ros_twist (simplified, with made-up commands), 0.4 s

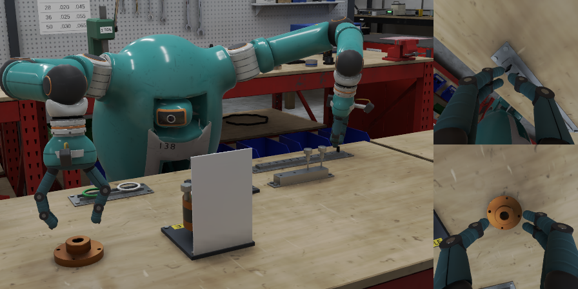R 650 -428 937, 14 -5 -99, -26 -96 1, 58, tips 0 -38 145, 12 37 146, -12 37 146. L 361 383 908, -27 7 -96, 67 -71 -24, 6, tips 0 12 145, 12 -11 147, -12 -11 146. Base. Camera 1627 -632 1320, -86 43 -26, 45 89 -2

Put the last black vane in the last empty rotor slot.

right_twist: {linear: {x: 0.000, y: 0.000, z: 0.000}, angular: {x: 0.00, y: 0.00, z: 0.00}}
right_gripper: {position: 0.058}
right_thumb: {thumb_x: 0.000, thumb_y: 0.000, thumb_z: 0.000}
right_index: {index_x: 0.000, index_y: 0.000, index_z: 0.000}
right_middle: {middle_x: 0.000, middle_y: 0.000, middle_z: 0.000}
left_twist: {linear: {x: 0.000, y: 0.000, z: -0.030}, angular: {x: 0.00, y: 0.00, z: 0.00}}
left_gripper: {position: 0.006}
left_thumb: {thumb_x: 0.000, thumb_y: 0.000, thumb_z: 0.000}
left_index: {index_x: 0.000, index_y: 0.000, index_z: 0.000}
left_middle: {middle_x: 0.000, middle_y: 0.000, middle_z: 0.000}
cmd_vel: {linear: {x: 0.000, y: 0.000}, angular: {z: 0.000}}
